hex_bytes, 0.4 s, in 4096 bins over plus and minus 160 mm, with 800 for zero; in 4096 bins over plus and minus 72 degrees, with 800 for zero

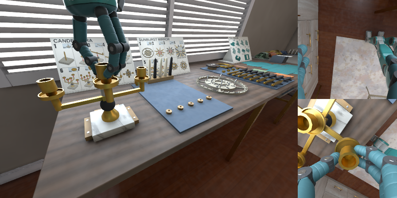R -94 58 228, -1 100 0, 92 1 -39, 21, tips 0 -19 145, 12 19 147, -12 20 146. L -452 -121 -257, 0 100 0, 83 0 56, 126, tips 0 75 145, 12 -74 147, -12 -74 147. Base. Head -34 30. Camera 276, 0 50 87, 100 0 0

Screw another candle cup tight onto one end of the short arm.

80E80B7FC801808D3EF3080080D80A8007E88038007E8804800800800800800800000800800800800800800800800800800800800800800
